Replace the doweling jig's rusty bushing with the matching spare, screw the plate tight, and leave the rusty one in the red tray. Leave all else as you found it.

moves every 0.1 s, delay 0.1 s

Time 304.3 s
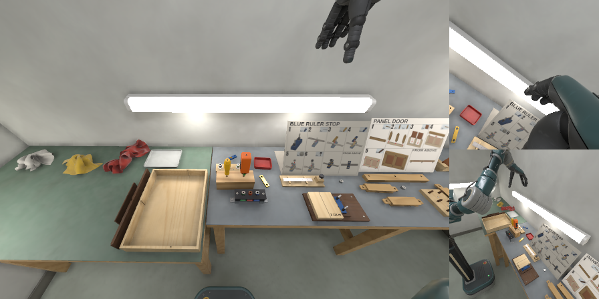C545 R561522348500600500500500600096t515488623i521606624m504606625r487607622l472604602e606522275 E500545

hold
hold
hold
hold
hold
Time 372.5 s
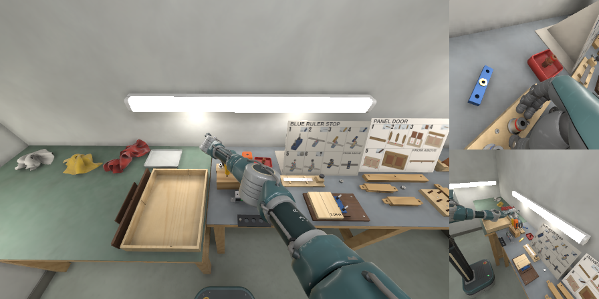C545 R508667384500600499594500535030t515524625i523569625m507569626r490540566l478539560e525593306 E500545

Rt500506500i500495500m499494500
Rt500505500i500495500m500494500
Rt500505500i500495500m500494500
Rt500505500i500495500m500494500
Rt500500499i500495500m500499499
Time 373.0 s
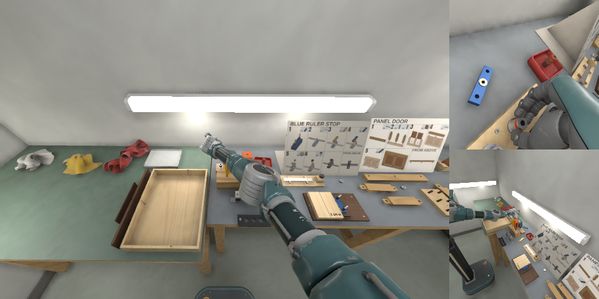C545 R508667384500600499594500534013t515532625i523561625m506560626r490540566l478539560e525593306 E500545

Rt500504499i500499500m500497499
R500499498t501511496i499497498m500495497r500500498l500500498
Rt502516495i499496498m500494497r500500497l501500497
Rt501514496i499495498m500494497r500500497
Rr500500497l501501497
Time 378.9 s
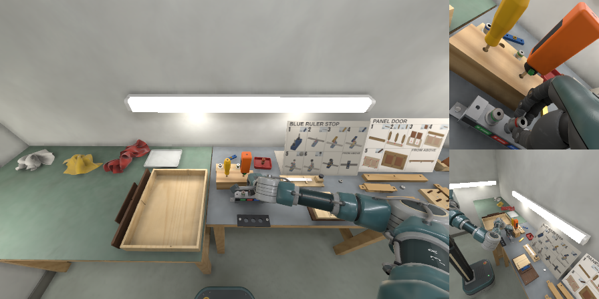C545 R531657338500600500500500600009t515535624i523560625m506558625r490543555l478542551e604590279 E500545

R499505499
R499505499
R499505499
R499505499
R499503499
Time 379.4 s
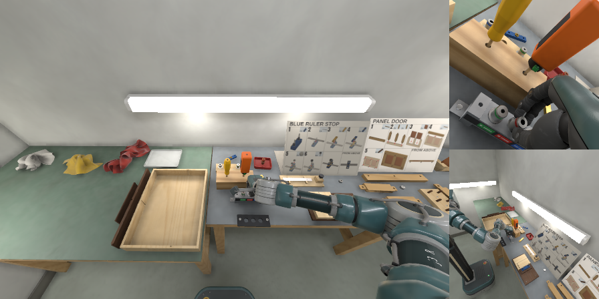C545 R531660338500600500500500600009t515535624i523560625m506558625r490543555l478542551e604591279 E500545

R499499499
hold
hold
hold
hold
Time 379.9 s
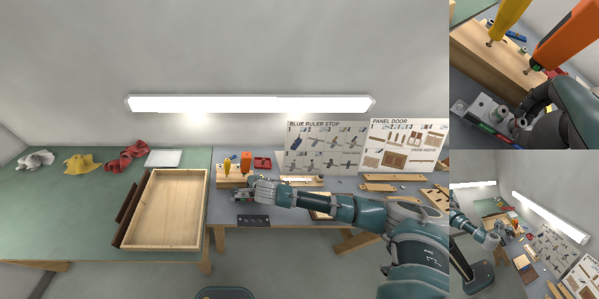C545 R531660338500600500500500600009t514535624i523559625m506558625r490543555l478542551e604591279 E500545

hold
R499500500t501512496i499493498m500495498
Rt500504499i500498499m500498499
Rt500499500i500501500m500501500
Rt500499500m500502500
Rt500499500i500502500m500503500
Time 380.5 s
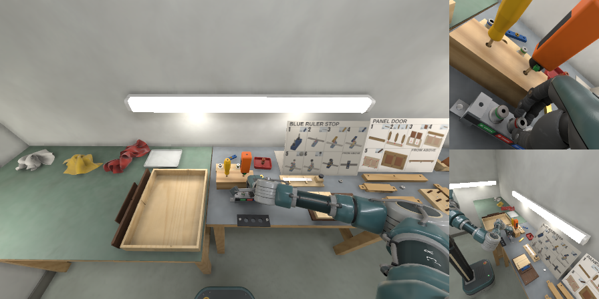C545 R531660338500600500500500600011t514533624i524560625m506558625r490543555l478542551e604591279 E500545

Rt500499500i500503500m500503500
Rt500495499i500506500m500507500r500499502l500499501
Ri500504500r500497503
Rt501496500r500498506l500499504
Rt501499500r500499504
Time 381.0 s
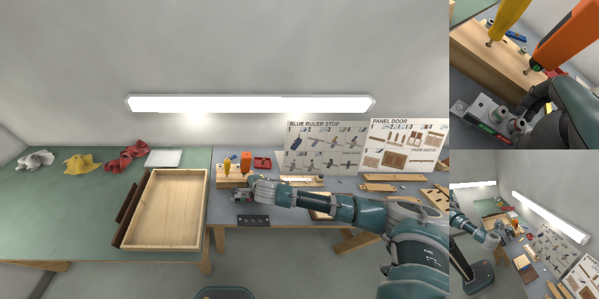C545 R531660338500600500500500600022t514528624i523566625m506565625r490541557l478541551e604591279 E500545

R499498498t501497501i500504501m501504500r500500503l501499506
R499489498t500492500i500509500m501509500r500501504l501500503
R499479497t500497500i500503500m500503500l500500503
R501476488502500500500t500494500i500506500m500505500r500500502l500500502
R502479475504500500500t500491500i500509500m500509500r500500502
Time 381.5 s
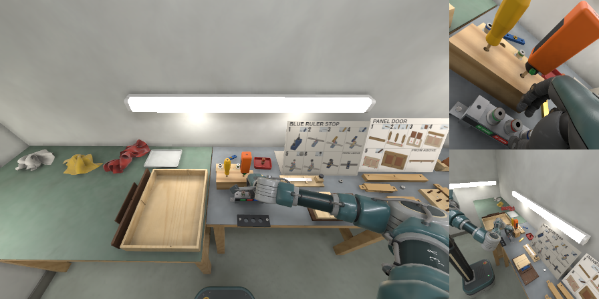C545 R531656337500600500500500600036t515522624i524572625m506573625r490541564l478540558e605590279 E500545

R503488462506500500500t500487500i500513500m500513500
R503498455507500500500r500500501l501499501e514500476
R503512456507500500500e511505476
R502524464505500500500
R501535478503500500500
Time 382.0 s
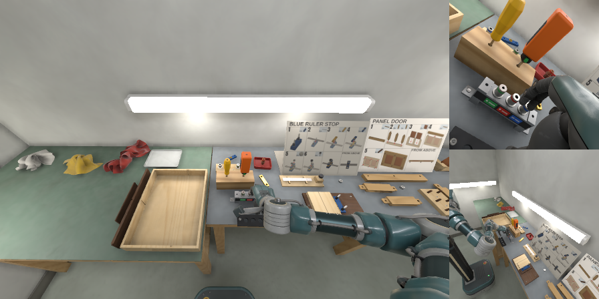C545 R533652319500599512500488599061t515509624i524585625m506585625r490540566l479539560e611589268 E500545

R500540491
R499535498
R499524499
R499511499e498502502
R499503499
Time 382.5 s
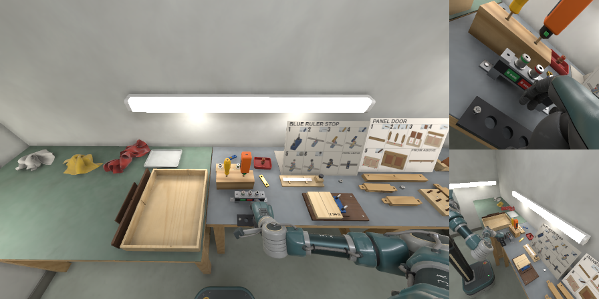C545 R533670314500599514500486599062t515509624i524585625m506585625r490540566l479539560e609597264 E500545

hold
hold
R499506498500502500500
R498513498
R498515498500502500500
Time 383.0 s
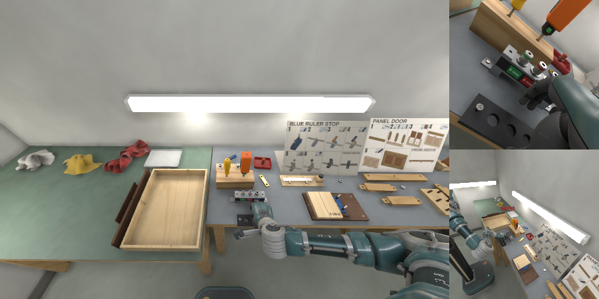C545 R533671314500599514501486599062t515509624i524585625m506585625r490540566l479539560e609598265 E500545

R499512499
R499507499
hold
hold
hold
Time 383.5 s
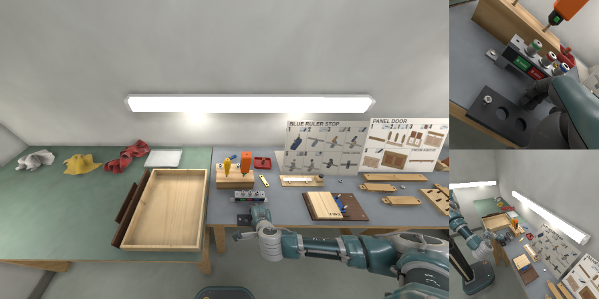C545 R533677314500599514503486599062t515509624i524585625m506585625r490540566l479539560e607601264 E500545

Rt500506500i500494500m500495500
hold
Rt500506500i500495500m500495500
Rt500504500i500495500m500495500
Rt500499500i500495500m500495500
Ri500499500m500495500
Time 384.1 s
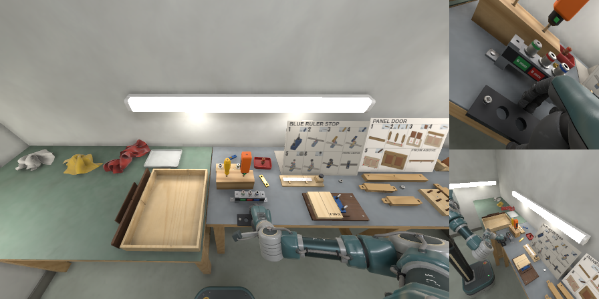C545 R533677314500599514503486599049t515514624i524578625m506579625r490540566l479539560e607601264 E500545

Ri500501500m500495500
Rt500501500i500500501m500499500
Rt501509500i500496500m500496499r500500499l500500499
Rt501518498i499491499m500493498r500500497l500500497
Rt501523496i499489498m500489497l501500497
Rt501521496r500500497
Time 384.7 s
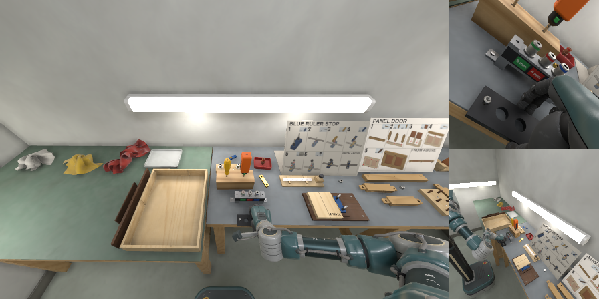C545 R533677314500599514503486599046t515515625i524576626m506576625r490540565l479539559e607601264 E500545

Rt501522496i499488498m499487497r500500497l501501497
hold
Rr500500497l500500498
Rr499500497l500500498
hold
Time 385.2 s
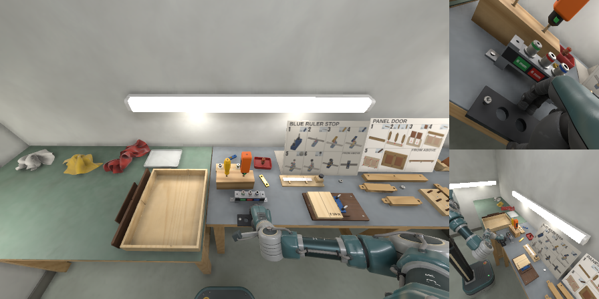C545 R533677314500599514503486599045t515515625i524575626m506575625r491540560l479539554e607601264 E500545

R500497499r500501498l500501498
R500492499
R499481500
R498470500r499501499l500501499
R498460501e509482503
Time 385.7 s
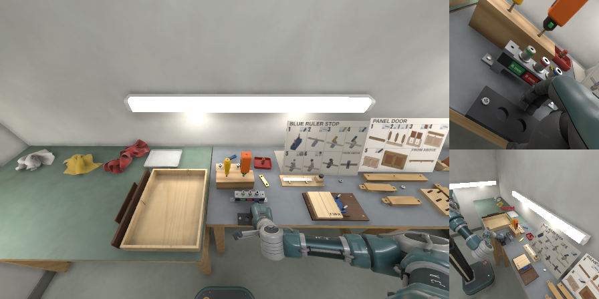C545 R533671314500599514503486599045t515515625i523575626m506575625r490541557l479540552e608599264 E500545

R499453504e509478506
R498458515r500501499l500501499
R495473532499499499500
R494487545
R494495548500499500500e490495521
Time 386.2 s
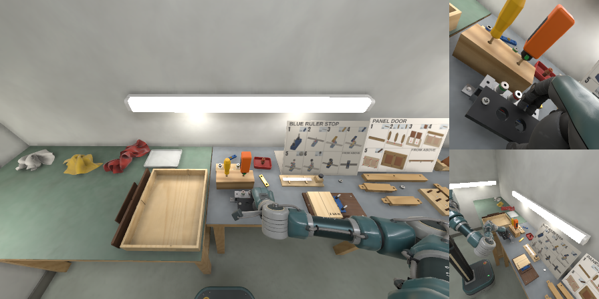C545 R532653324501599513502487599045t515515625i523575626m506575625r490542556l478542551e610591269 E500545

R495501538
R497507522
R498508509
R499504502
hold
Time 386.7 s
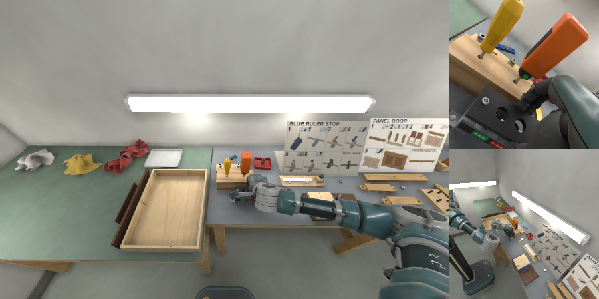C545 R531655338500599513501487599045t515515625i523575626m506575625r490542556l478542551e605592276 E500545

R499500499
hold
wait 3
R498500499
R498502499
R499504498
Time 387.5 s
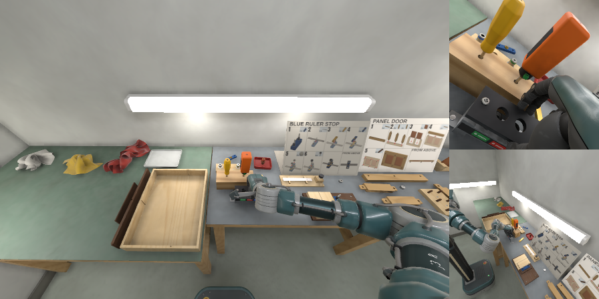C545 R530655338500599513501487599045t515515625i523575626m506575625r490542556l478542551e605592276 E500545

R500504498
R499504499
R499505499
R499505499
R499505499
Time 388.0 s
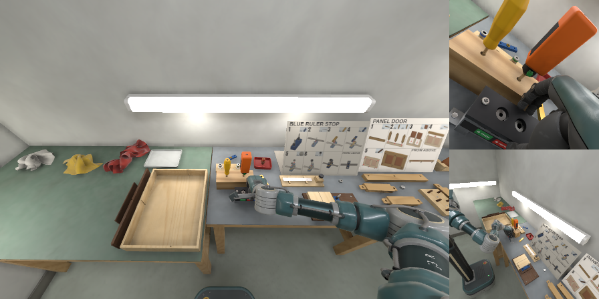C545 R530658338500599513501487599045t515515625i523575626m506575625r490542556l478542551e605593276 E500545

R499505499
R499505499
R499504499
R499504499
R499504499
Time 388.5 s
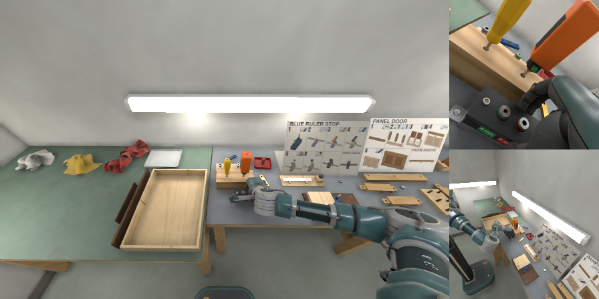C545 R531661338500599513501487599045t515515625i523575626m506575625r490542556l478542551e604595276 E500545

R499503499t500523495m500489497r500501500
R499501499500499500500
R499499499500500500500
hold
hold
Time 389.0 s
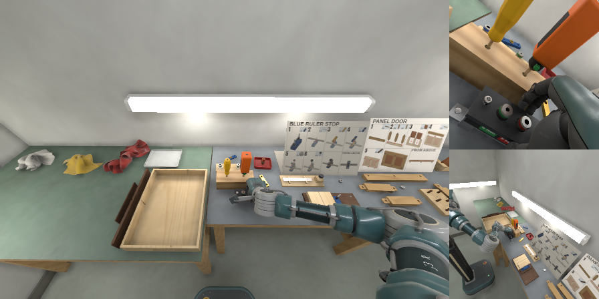C545 R531662338500599513501487599045t515515624i523575626m506575625r490543556l478542551e604595276 E500545

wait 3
Rt500512498i500494499m500494498
Rt501500500i500499500m500499500
Rt500499500i500501500m500501500
Rt500499500i500502500m500502500
R499500499500499500500t500499500i500502500m500502500
R499500499t500498500i500503500m500503500
Rt500497500i500505500m500504500r500498503l500498503
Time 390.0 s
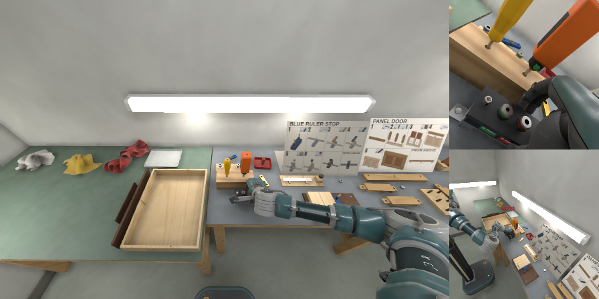C545 R530662338500599513501487599051t515512624i524578626m506578626r490543556l478542551e604595275 E500545

Rt500499500i500504500r500499503
Rr500498506l501498506
Rr500500504l501500504
R499494499t500499500i500501500m500502500r500500502l500500502
R499485499r500500502l500500502
